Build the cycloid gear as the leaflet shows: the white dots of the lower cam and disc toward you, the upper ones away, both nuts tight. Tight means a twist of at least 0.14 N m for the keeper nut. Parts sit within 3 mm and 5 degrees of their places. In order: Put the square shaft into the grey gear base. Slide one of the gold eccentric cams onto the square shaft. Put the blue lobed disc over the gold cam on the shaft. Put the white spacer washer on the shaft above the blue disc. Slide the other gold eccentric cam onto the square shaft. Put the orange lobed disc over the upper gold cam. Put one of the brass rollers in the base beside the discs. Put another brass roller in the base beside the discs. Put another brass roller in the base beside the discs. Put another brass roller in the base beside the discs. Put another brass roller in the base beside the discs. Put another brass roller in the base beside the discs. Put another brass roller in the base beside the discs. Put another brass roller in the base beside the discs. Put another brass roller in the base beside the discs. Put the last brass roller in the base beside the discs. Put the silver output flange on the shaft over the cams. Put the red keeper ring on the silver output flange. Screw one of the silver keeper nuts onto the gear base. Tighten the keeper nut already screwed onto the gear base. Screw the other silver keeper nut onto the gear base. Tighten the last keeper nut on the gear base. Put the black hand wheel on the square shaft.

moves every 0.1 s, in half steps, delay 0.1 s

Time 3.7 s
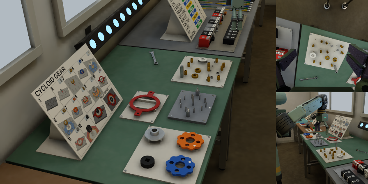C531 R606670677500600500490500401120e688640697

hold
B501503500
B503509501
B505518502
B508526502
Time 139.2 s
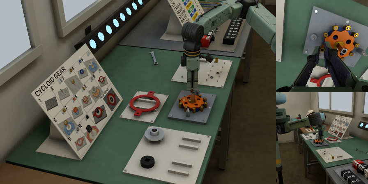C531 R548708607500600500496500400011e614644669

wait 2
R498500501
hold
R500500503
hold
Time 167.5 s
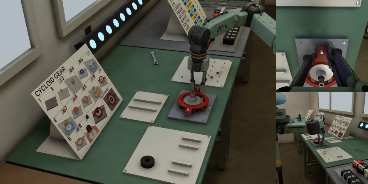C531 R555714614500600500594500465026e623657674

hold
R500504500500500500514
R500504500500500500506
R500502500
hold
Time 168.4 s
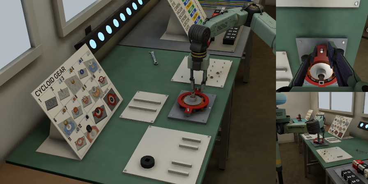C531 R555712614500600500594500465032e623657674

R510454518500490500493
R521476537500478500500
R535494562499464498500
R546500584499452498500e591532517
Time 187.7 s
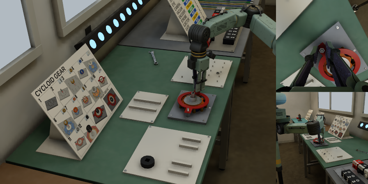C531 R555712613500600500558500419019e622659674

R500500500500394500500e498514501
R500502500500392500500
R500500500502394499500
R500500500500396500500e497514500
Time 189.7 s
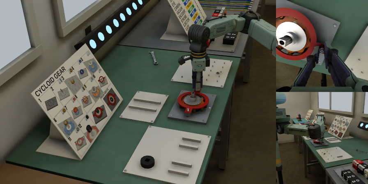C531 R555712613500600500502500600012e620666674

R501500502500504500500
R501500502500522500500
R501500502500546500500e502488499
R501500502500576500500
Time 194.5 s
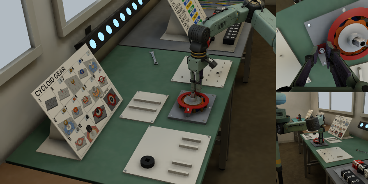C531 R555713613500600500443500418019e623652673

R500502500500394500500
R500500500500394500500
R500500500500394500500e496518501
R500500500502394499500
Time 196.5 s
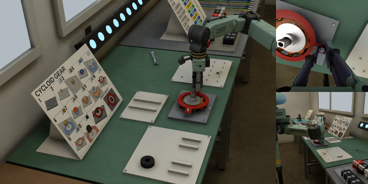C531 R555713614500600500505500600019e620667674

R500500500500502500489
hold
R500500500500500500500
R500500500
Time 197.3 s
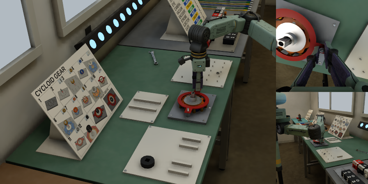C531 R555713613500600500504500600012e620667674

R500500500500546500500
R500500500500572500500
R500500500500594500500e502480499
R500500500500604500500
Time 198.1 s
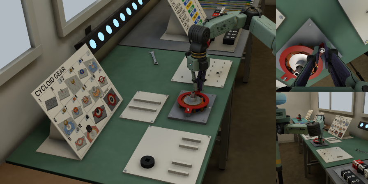C531 R555713613500600500593500538012e622661674

R501500502502606499500
R501500502500606500500e502476496
R501500502500606500500
R501500502500606500500e505474496
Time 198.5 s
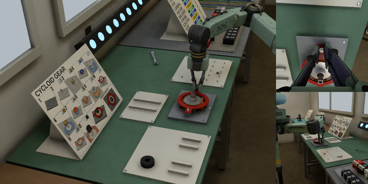C531 R555713613500600500592500460012e622656674

R501498502500606500500
R503498500500604500500e503472495
R503498500500608500500
R503498500500608500500e502472493
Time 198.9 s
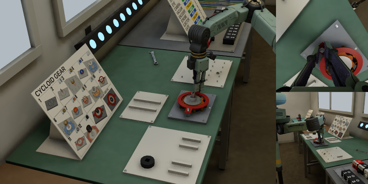C531 R555713613500600500535500406012e623651673

R503498500499604498500e505468493
R502498499499604498500
R500498500500608500504e502466490
R500498500500606500500
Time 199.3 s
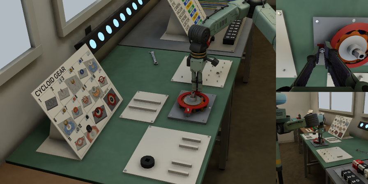C531 R555713614500600500456500410011e624644672

R500498500500604500500e503488497
R500498500500606500500e501502502
R500498500500608500500
R500498500500606500500
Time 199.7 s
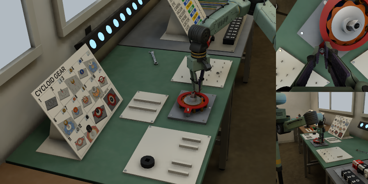C531 R555713613500600500405500469011e624641671

R500498500500602500500e502466487
R500498500502584499500
R500498500502562499500e497492497
R500498500500532500500
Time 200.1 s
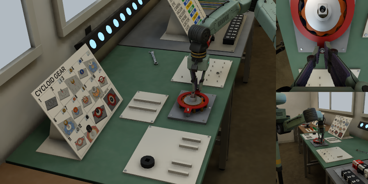C531 R555713613500600500409500541011e625636669

R500498500500510500500
hold
hold
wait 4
R500496500501500502514
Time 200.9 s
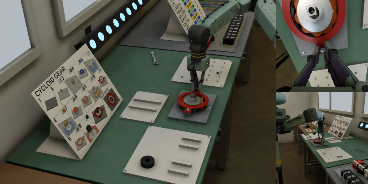C531 R555713613501600500416501554011e624636669

R500496500501500502508
R502498499500500500500
hold
R500502500500488500500
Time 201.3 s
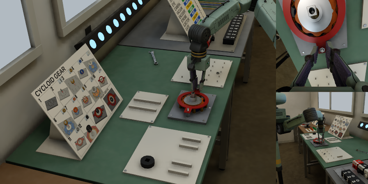C531 R555713613500600500416500554019e625636669

R500500500500466500500
R500500500500440500500
R500500500500416500500
R500500500500400500500e497530508
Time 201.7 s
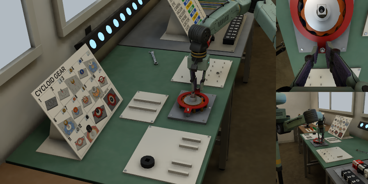C531 R555713613500600500405500531019e624639670

R500500500500394500500
R500500500500392500500
R500500500502394499500e495526507
R500500500502394499500
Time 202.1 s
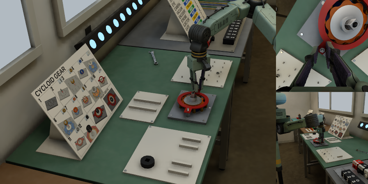C531 R555713613500600500411500455019e624647672

R500500500500394500500e495526504
R500500500500394500500
R500500500500394500500e498524504
R500502500502396499500
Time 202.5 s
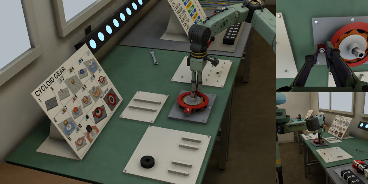C531 R555713613500600500472500404019e623652673

R500500500502394499500e494522502
R500500500500394500500
R500500500499394498500e497522503
R500500500500392500500
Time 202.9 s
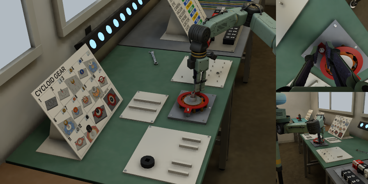C531 R555713613500600500548500412019e622658674

R500500500500394500500e494518500
R500500500500394500500
R500500500500394500500e498516501
R500502500500396500500
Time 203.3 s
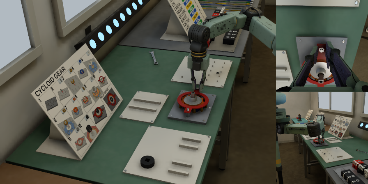C531 R555712613500600500597500476019e621663674

R500500500500392500500e497514500
R500500500500394500500
R500500500501396502500e502484499
R500500500500394500500e502476499
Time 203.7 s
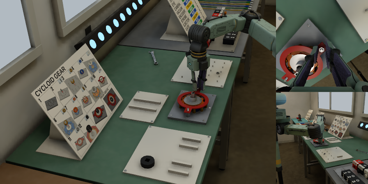C531 R555713613500600500585500553019e621666674

R500500500500392500500e499494498
R500500500500404500500
R500500500500426500500
R500500500500456500500
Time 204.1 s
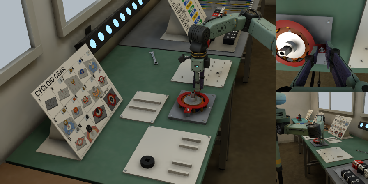C531 R555713613500600500523500597019e621665674

R500500500500482500500e499494498
hold
hold
R500500500500500500489
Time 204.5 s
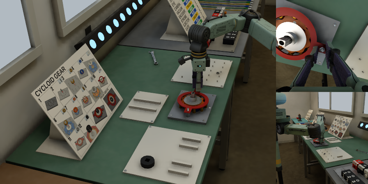C531 R555713613500600500503500600019e621665674

hold
hold
hold
hold
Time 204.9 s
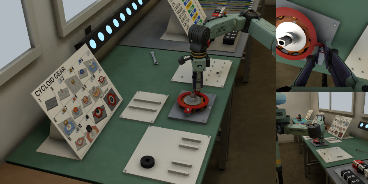C531 R555713613500600500503500600013e621665674

R500500500
R500500500500500500495
R500500500500500500504
R500500500500512500500
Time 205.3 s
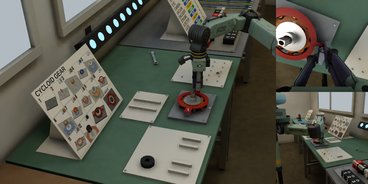C531 R555713613500600500503500600012e621665674

R500500500500534500500
R500500500500562500500
R500500500500586500500e503488500
R500500500500600500500
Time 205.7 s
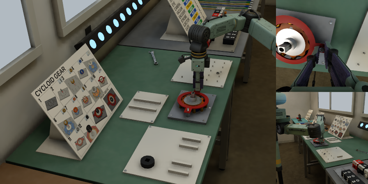C531 R555713613500600500528500596012e621664674

R500500500500604500500e506478500
R500500500500606500500
R501500502500608500500e503478497
R501500502500606500500
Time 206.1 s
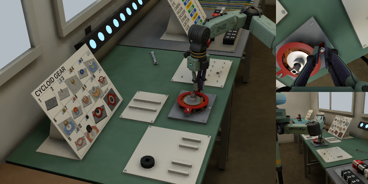C531 R555713613500600500588500548012e621660674

R501500502500608500500e506472498
R501500502502606499500
R501500502502606499500
R501500502502606499500e503474497
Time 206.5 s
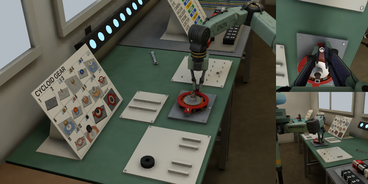C531 R555713613500600500595500469012e622655673

R503500500500606500500
R503500500500606500500e506470495
R503500500500606500500
R503500500500606500500e505468493
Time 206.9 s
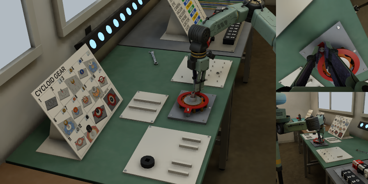C531 R555713613500600500543500410012e623650673

R503500500499604498500
R503500500499604498500
R504498499499606498500e501468489
R504498499500606500500
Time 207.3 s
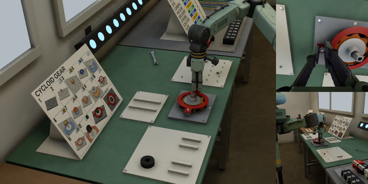C531 R555713614500600500465500406012e624644671

R502498499500608500500e499496498
R502498499499608498500
R500500497499608498500e497502500
R500500497500606500500e498508501
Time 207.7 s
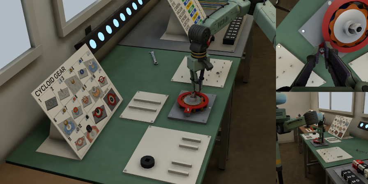C531 R555713614500600500408500461012e624640671

R500500500500606500500
R500500500500596500500
R501500502500572500500
R500500500500548500500
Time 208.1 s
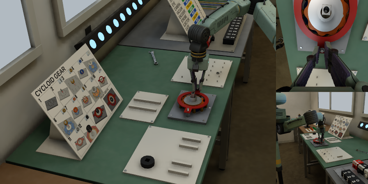C531 R555713613500600500406500535012e624639670

hold
R501498502501506502500
hold
hold
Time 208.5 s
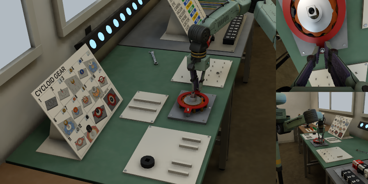C531 R555713613500600500416500555012e625638670

R500498500500500500514
R500498500502500499508
hold
R500500500500498500500
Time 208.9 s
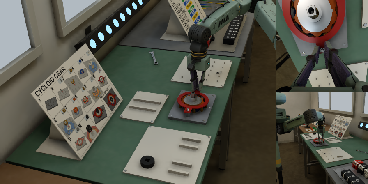C531 R555713613500600500416500555016e625638669

R500502500500486500500
R500500500500466500500
R500500500500442500500e500516506
R500500500500416500500
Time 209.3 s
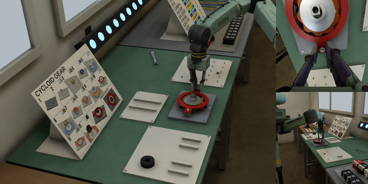C531 R555713613500600501410500544020e624639670

R500500500499400498500e497528508
R500500500500396500500
R500500500500396500500
R500502500500398500500e493528504
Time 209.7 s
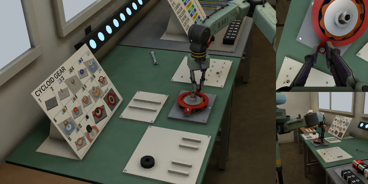C531 R555713613500600500403500475020e624645672

R498502501500394500500
R500500500500394500500e495524504
R500500500502396499500
R500500500502396499500e495520504
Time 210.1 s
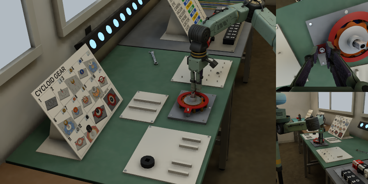C531 R555713613500600500449500414020e623651673

R500500500500396500500
R500500500500394500500
R500500500500396500500e496520501
R500500500500396500500
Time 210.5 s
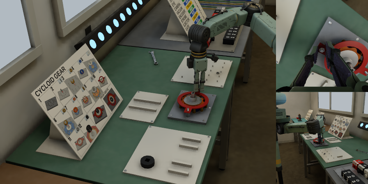C531 R555713613500600500526500403020e622657674

R500500500500396500500e494520500
R500500500500394500500
R500500500500396500500e498514501
R502500499500394500500
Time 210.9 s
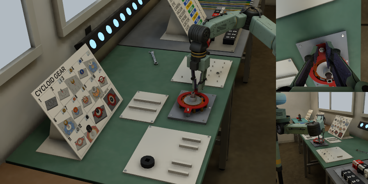C531 R555713613500600500587500450020e621662674

R500500500500394500500
R500502500500396500500e497516500
R500502500500396500500
R500500500500394500500e503484500
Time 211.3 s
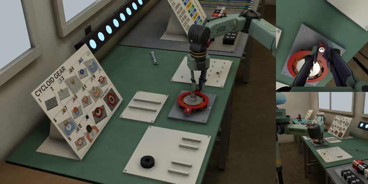C531 R555713613500600500596500527020e621665674

R500498500500396500500e506472500
R500498500501398502500
R500500500500396500500e498514501
R500502500500394500500
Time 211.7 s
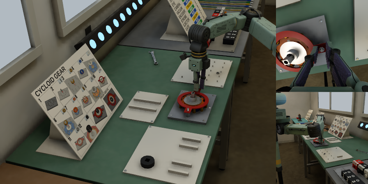C531 R555713613500600500548500588020e621664674

R500500500500408500500
R500500500500428500500e496510498
R500500500500456500500
R500500500500480500500
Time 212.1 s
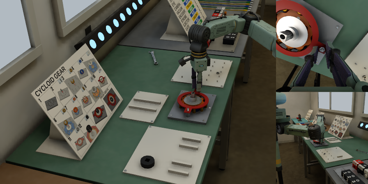C531 R555713613500600500482500598020e620667674

hold
hold
hold
R500500500500500500480
hold
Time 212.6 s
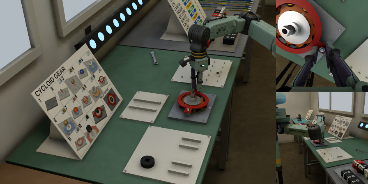C531 R555713613500600500473500596020e620667674

hold
hold
hold
hold
